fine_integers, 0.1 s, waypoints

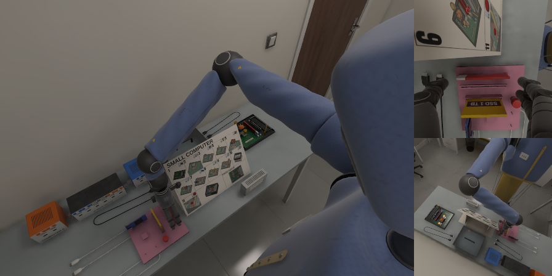R 616 54 79, 0 0 -100, -99 17 0, 146, tips 0 -86 177, 15 83 178, -15 84 178. Base. Camera 135 196 1065, 52 -42 -74, -65 -76 -3
61603,5446,7920,-20220,24020,-9,14645,0,-8555,17715,1517,8318,17824,-1517,8362,17813,0,0,0

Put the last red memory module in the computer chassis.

61591,5366,6873,-20220,24015,-7,14741,0,-8553,17716,1517,8312,17830,-1517,8284,17821,-1,-2,-4
